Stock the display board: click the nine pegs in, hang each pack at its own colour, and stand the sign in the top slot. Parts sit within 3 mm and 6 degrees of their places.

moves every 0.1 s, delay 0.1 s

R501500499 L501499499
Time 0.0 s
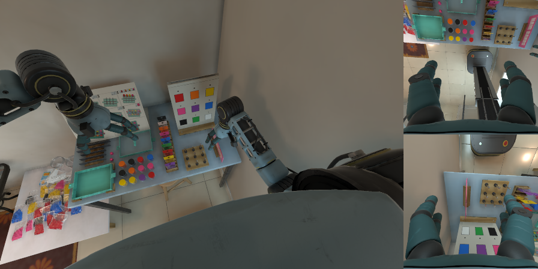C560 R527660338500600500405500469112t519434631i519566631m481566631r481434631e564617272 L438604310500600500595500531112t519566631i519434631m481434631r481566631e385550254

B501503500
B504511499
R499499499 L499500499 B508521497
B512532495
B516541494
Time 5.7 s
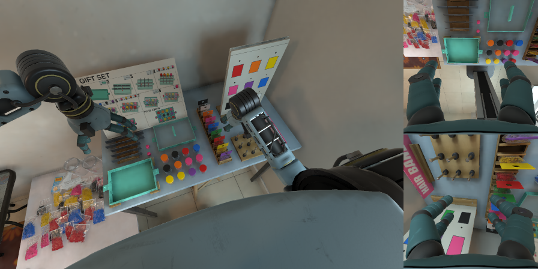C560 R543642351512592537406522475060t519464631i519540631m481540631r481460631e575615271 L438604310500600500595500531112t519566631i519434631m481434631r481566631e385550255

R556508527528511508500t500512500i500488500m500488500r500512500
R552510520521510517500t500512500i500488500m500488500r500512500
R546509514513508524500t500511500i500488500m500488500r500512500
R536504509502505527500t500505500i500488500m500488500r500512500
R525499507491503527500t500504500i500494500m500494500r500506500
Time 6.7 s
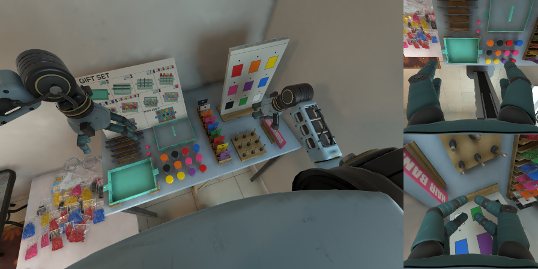C560 R568645362482593532402481500011t519486630i519514630m481514630r481486630e593607268 L438604310500600500595500531112t519566631i519434631m481434631r481566631e385550255

R503519492473512488500t500497501i500503501m500503501r500497501e485495541
R503522494480511488500e483498529
R502524495488508490500
R501521497494505494500
R500516498
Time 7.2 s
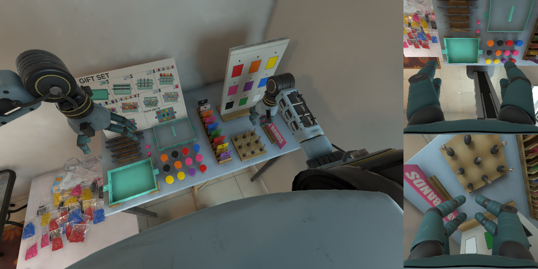C560 R569654359497600502402497518015t519484631i519516631m481516631r481484631e589606284 L438604310500600500595500531112t519566631i519434631m481434631r481566631e385550254

R500509499
hold
hold
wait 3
R500499498
hold
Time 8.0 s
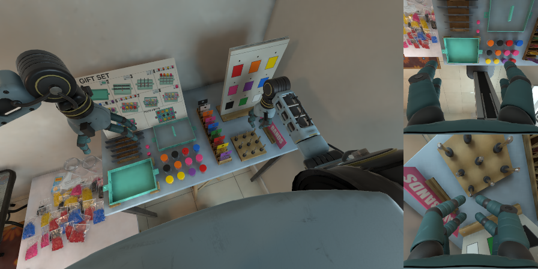C560 R569658359500600500402500520016t519484631i519516631m481516631r481484631e587606285 L438604310500600500595500531112t519566631i519434631m481434631r481566631e385550254

hold
hold
R500502499
R500507499
R500514499
R499520500
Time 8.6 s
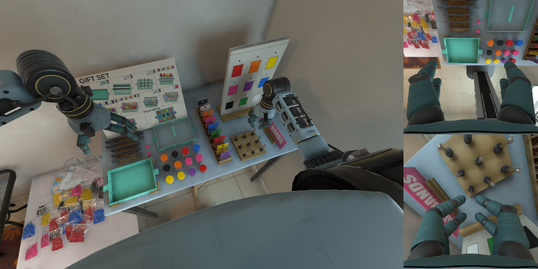C560 R569659359500600500402500520016t519484631i519516631m481516631r481484631e587606284 L438604310500600500595500531112t519566631i519434631m481434631r481566631e385550254

R500525500
R500526499
R500522499
R499515499t500505500i500496500m500496500r500504500
R500508499
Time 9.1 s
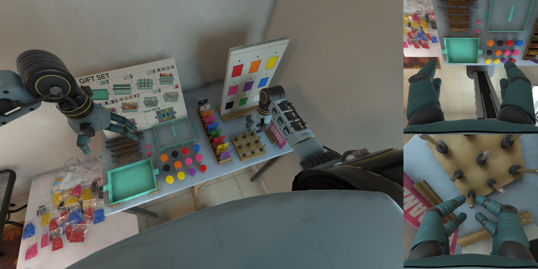C560 R569669359500600500402500520016t519484631i519516631m481516631r481484631e585607284 L438604310500600500595500531112t519566631i519434631m481434631r481566631e385550254

R500504499t500505500i500496500m500496500r500504500
R500502499t500505500i500496500m500496500r500504500
Rt500505500i500496500m500496500r500504500
Rt500505500i500496500m500496500r500504500
Rt500501500i500500499m500496500r500505500
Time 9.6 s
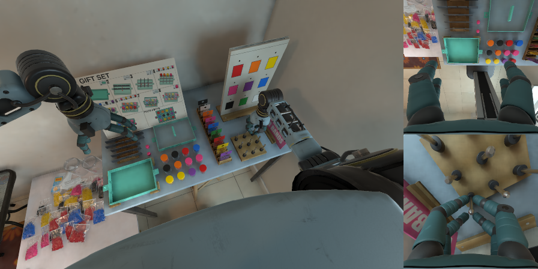C560 R569672359500600500402500520004t519491631i519511631m481510631r481490631e585607285 L438604310500600500595500531112t519566631i519434631m481434631r481566631e385550255

Ri500500499m500496500
R500499499t500505498i500493498m500496498r500504498
R500496499t500513494i500481492m500485492r500515492
R500491499t500520489i500471484m500475484r500525484
R500481499t500521488i500469481m500473482r500527482
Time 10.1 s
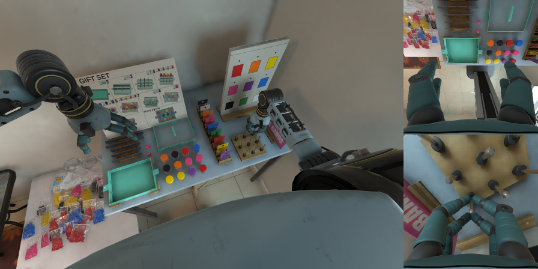C560 R569671359500600500402500520000t519493631i519510631m481506630r481495630e585607284 L438604310500600500595500531112t519566631i519434631m481434631r481566631e385550254

R500470500502500502500
R498458500506501506500t500515493i500477488m500481489r500519489
R496450501511502511500t500516492i500475486m500479487r500521487
R493444504518503517500t500518490i500472483m500476485r500524485e509504475
R490442506522505523500t500520488i500470480m500474482r500526482e504508470
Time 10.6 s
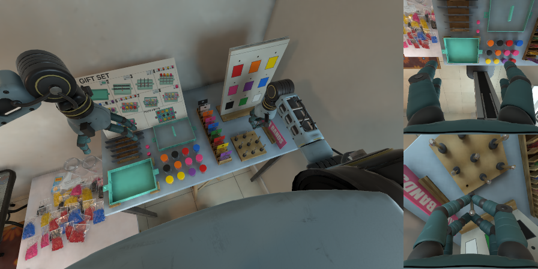C560 R568655360492599509403490521000t519494631i519509631m481505630r481495630e589607281 L438604310500600500595500531112t519566631i519434631m481434631r481566631e385550254

R488443507525507526500i500470481e496511467
R487444508526508528500e489513468
R486446509526510528500
R486448510526512528500
R486451509525514528500
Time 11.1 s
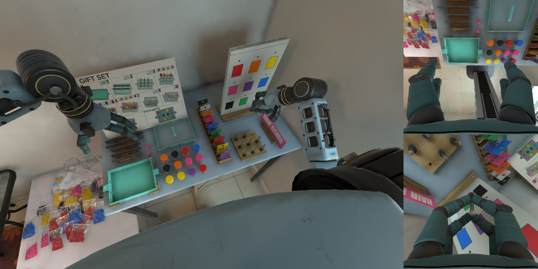C560 R561630365459579546418446519000t519494631i519509631m481505630r481495630e587611268 L438604310500600500595500531112t519566631i519434631m481434631r481566631e385550255

R486452509525516528500
R486454509525517527500
R485455510525519527500e448512478
R484458511525520526500e442508480
R484461512524520524500e440504484
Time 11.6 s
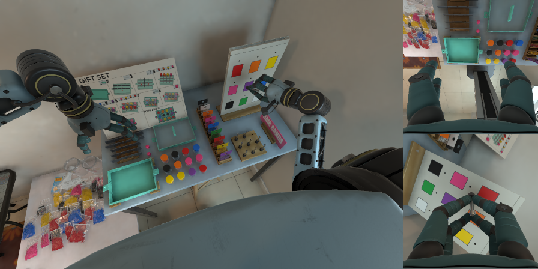C560 R555609370452536580450414509000t519494631i519509631m481505630r481495630e571617257 L438604310500600500595500531112t519566631i519434631m481434631r481566631e385550255

R484468514521518521500e448500490
R486476515517515516500e463499496
R490485514511510511500e482499500
R494492510507506506500e496500502
R498497505t500517491i500473484m500477486r500523486e501501502
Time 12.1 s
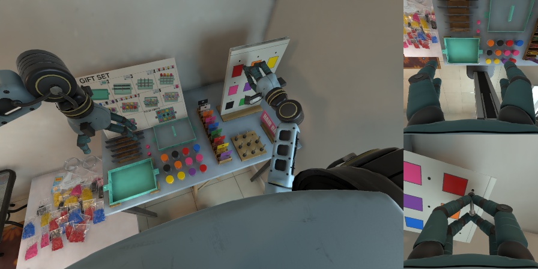C560 R550597377466504594473404494000t519494631i519509631m481505630r481495630e552618253 L438604310500600500595500531112t519566631i519434631m481434631r481566631e385550255

Rt500511495i500481490m500485492r500515492e501501501
Rt500508497i500485493m500489495r500511495
R500499499
Rt500509496r500511494
hold
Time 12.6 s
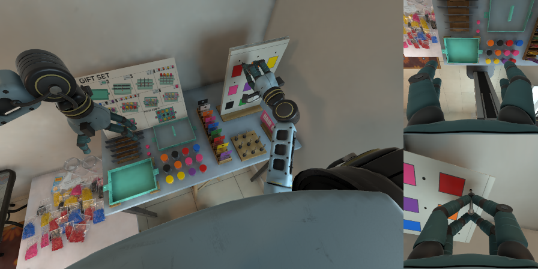C560 R549597378468500595475404492000t519493631i519509631m481506630r481494630e552618254 L438604310500600500595500531112t519566631i519434631m481434631r481566631e385550255

R500500501
R499500503
R497500505
R496500507
R495501508
R496501509
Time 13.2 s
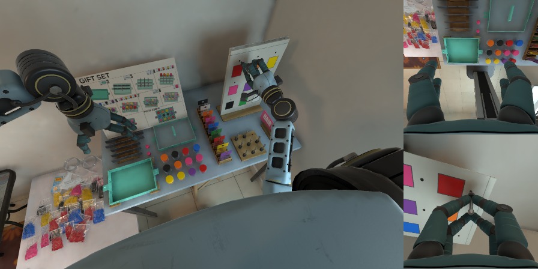C560 R548597380468500595475404492000t519493631i519509631m481506630r481494630e552618255 L438604310500600500595500531112t519566631i519434631m481434631r481566631e385550255

R496500511
R496500512
R495501514t500511495i500483492m500487493r500513493
R494501516t500513494i500480490m500484491r500516491
R494502515t500515493i500478488m500481489r500519489
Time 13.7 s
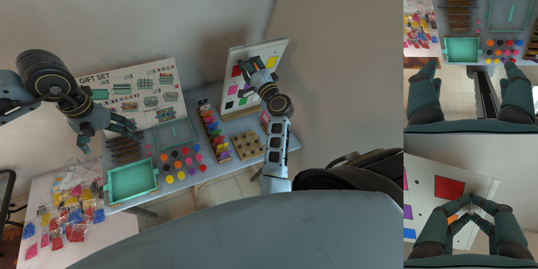C560 R546597385468500595475404491000t519493631i519509631m481506630r481494630e551618261 L438603311500600500595500531112t519566631i519434631m481434631r481566631e385550256

Rt500517491i500475486m500479487r500521487
R498501507t500518490i500473484m500476485r500524485
R500500502t500520488i500470481m500474482r500526482
R501500498
R501499496
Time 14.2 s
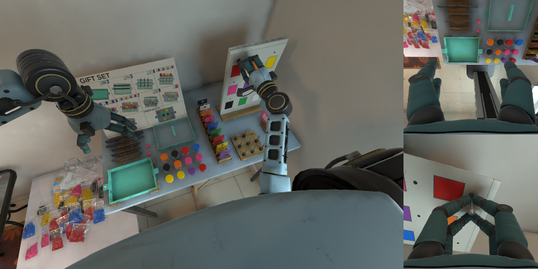C560 R545597386467500594475404491000t519494630i519509630m481505630r481495630e552618262 L438603311500600500595500531112t519566631i519434631m481434631r481566631e385550256

R501499496m500474483r500526483
hold
Rt500518491i500473485m500477486r500523486
Rt500519490i500472483m500475484r500525484
Rt500520489i500470482m500474483r500526483
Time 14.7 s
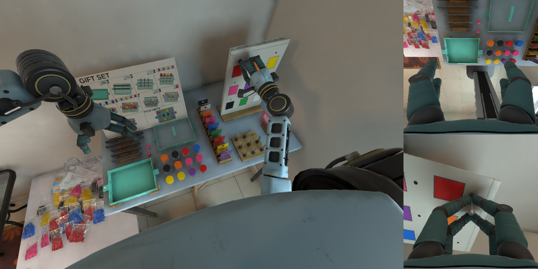C560 R546597384468500595475404492000t519494630i519509630m481505630r481495630e552618259 L438604310500600500595500531112t519566631i519434631m481434631r481566631e385550254

Rt500515492i500477487m500480488r500520488
Rt500505498i500492497m500493497r500507497
Rt500499500i500501500m500501500r500499500
Rt500497500i500503500m500503500r500497500
Rt500495500i500505500m500505500r500495500
Rt500492499i500507499m500507500r500493500
Rt500493500i500504500m500507501r500493501
